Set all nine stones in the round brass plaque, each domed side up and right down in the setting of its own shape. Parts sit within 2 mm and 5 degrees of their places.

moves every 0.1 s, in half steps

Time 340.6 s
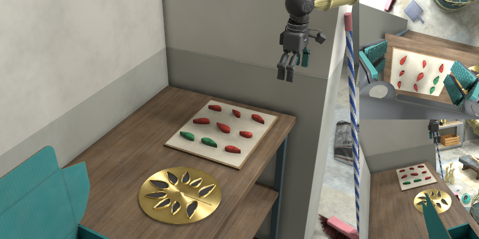C532 R586655558500600500443500418112e702594585

hold
R500500498
R498502496
R494506494498498498500
R490510490496496496500e486488493
R488516486496494496500e482480489
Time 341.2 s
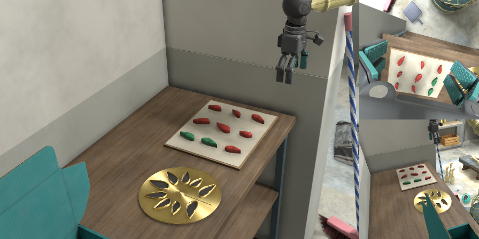C532 R584657556502600498445499417112e700593585

R485520483496492496500e478478487
R483524479494492496500e471478485
R481528479494492494500e467476483
R477532477492490494500e461472479
R477536477492490494500e457468476
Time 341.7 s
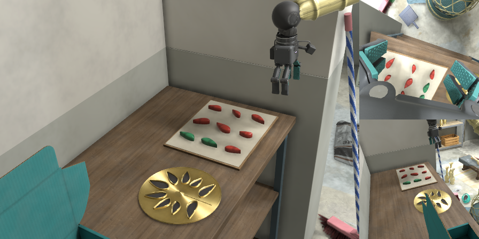C532 R579665551508599492452497412112e692587580

R475538477492492494500e455466472
R473540477490492496500e451466470
R473542477490492496500e449466466
R475544481492492496500e445466462
R475546483492494498500e444466458
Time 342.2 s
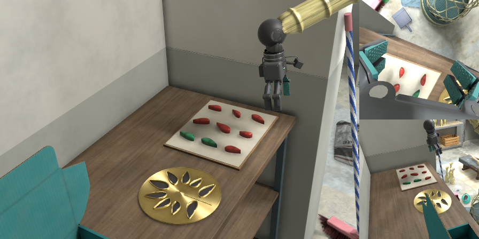C532 R572676545513598484458491410112e677577571

R474546487494496498500e442466454
R474546491494496500500e440468452
R474546495496496500500e440470450
R476544501498498502500e440472446
R476542505500498504500e442474444
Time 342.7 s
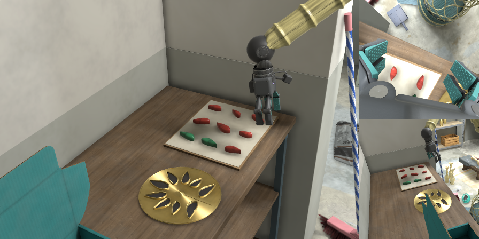C532 R565689544514597480461487409112e660569558

R474540511502498504500e442476442
R477536515504498506500e442478442
R477534519504500506500e446480442
R479530523506500506500e448482442
R479528527508500508500e450486442
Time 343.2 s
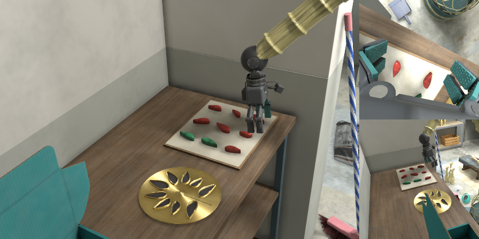C532 R559699549509598484463489408112e645564543

R481522529510500508500e456488444
R483516529510500508500e458492447
R483512529510498506500e462492449
R485510529512498506500e464494453
R487510526510500506500e468496457
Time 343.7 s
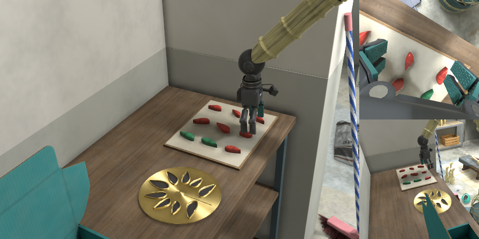C532 R554703557504600493464495407112e634562530

R489506524510500506500e473498461
R491502522508498504500e479498467
R493500518508498504500e483498473
R495500514506500504500e487498478
R496500508504500502500
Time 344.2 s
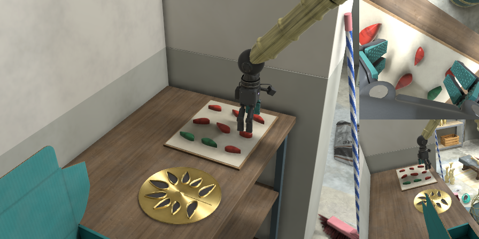C532 R552703562500600499464499407112e628562522

R498500504
hold
R500500500
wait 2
R500502498500500500460
R500504496500500500460
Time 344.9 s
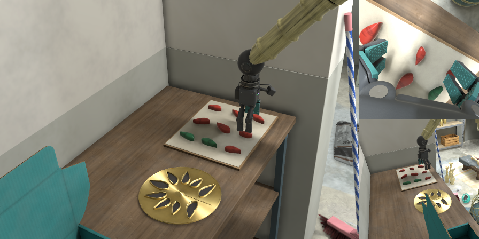C532 R552704562500600500464500407107e628562521

R498512494500502500460
R498518494500502500460
R498526496500502500462
R498530498
R500528498
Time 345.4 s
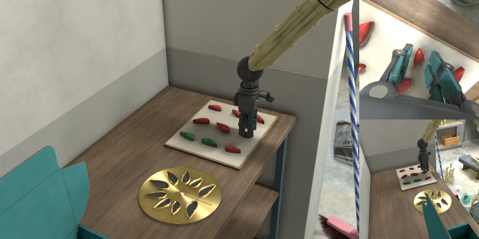C532 R551710562500600500463500407035e624564522

R500522498
R500512500
R500506500
hold
hold
hold
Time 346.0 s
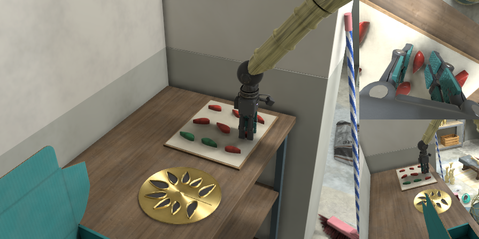C532 R552713561500600500463500407035e622566523

R500500500502500502474
hold
R500498498500500500500
hold
R500496500
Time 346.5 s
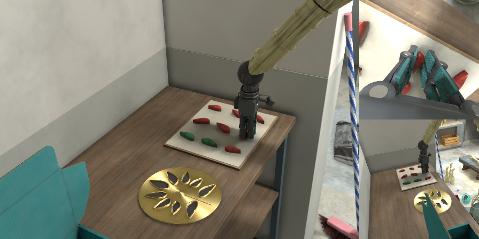C532 R551713561500600500463500407017e622566523

R500492500
R500484500
R500474500500498500500
R498466502500492498500
R496464502500480498500
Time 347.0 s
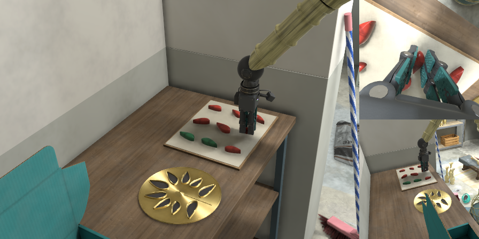C532 R551707562500600500466500406017e625563522

R494470504500460496500
R490480510500438494500
R487490514500420492500
R485498517500408490500
R485500515502408492500
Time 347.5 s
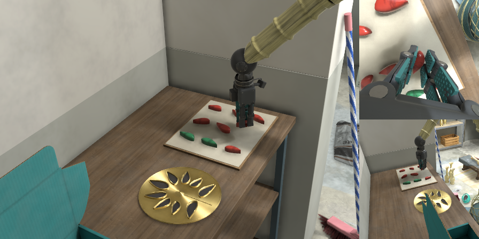C532 R549703565506600501527500404017e630566533

R488498512504420494500
R490498508504440496500
R494500504502462498500
R498500502502480500500
hold
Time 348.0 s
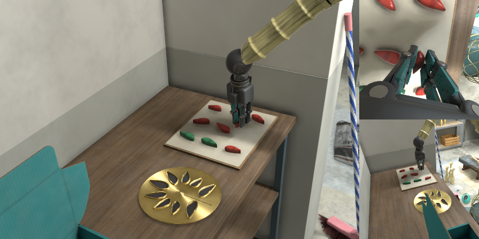C532 R546703567507600507569500428017e632569540

hold
R498500500
hold
hold
hold
hold
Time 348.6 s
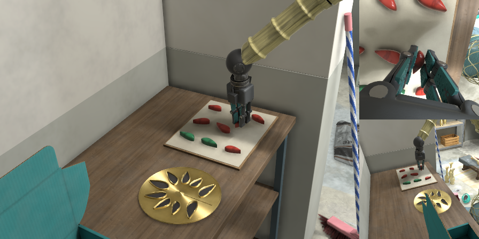C532 R546703567507600507569501428017e632569540

B500500501
B500500507
B500500520
R498500496 B500500534
B500500546
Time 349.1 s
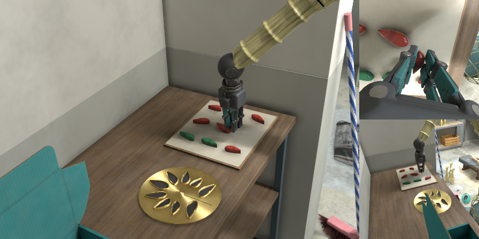C532 R536703557506600507575500433017e626569538

R498498496 B500500557
R498498498 B500500565
B500500571
R498500498 B500500573
R500500498500498500500 B500500574
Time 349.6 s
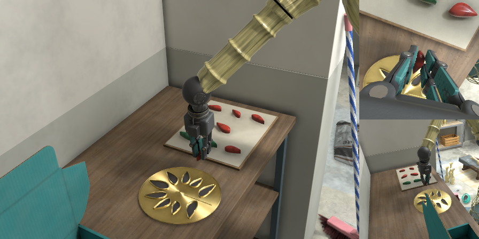C532 R506703518504600509589500454017e599569523

B500500571
B500500565
B500500556
R502498502 B500500546
B500500532
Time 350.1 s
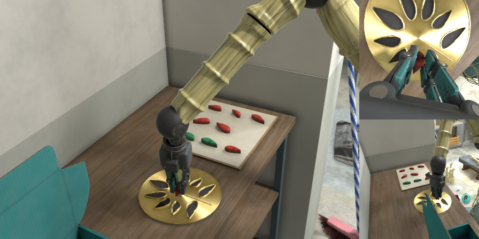C532 R490703481502599510597500475017e578569504

R502498502 B500500518
R502498504
hold
R500500502500502500500
hold
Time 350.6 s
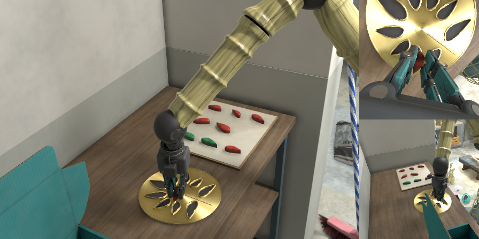C532 R489703478502600510597500476017e576569502

hold
hold
R498510500
R496522498500500498500
R494526498
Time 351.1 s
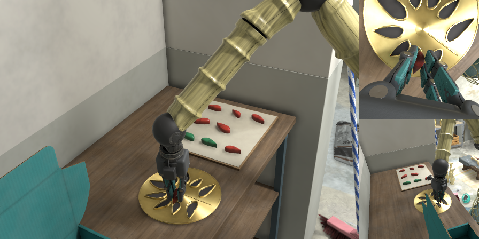C532 R489706478503599510597499476017e574570501

R494524498
R496512498500498500500
hold
hold
R500500500
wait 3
R500498498
hold
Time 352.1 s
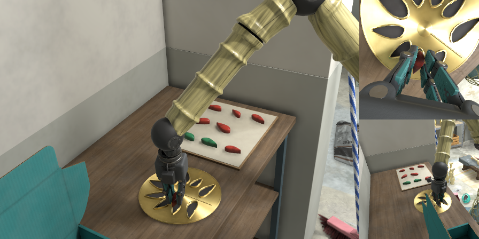C532 R488708478503599510597499477017e572572501

hold
hold
R500510498
R500520498502500500500
R500520500
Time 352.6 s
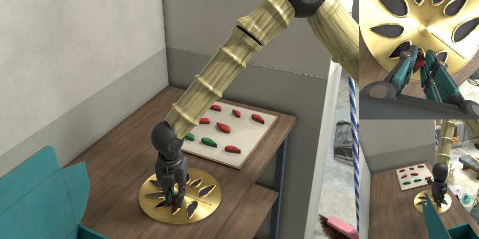C532 R488711478503599511597499477017e571573500

R500516500
R500510500
R500510498
R500506496
R500504496498500500500
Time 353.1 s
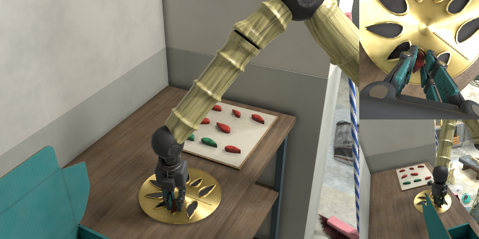C532 R488714477503599511597499477017e569574499

R500504500490502502500
R502508502484502505500
R500508500488500502500
hold
hold
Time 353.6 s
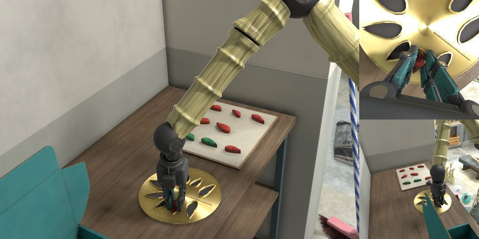C532 R488715478502600503597499476017e570576507

R500500498500500500500
hold
hold
hold
hold
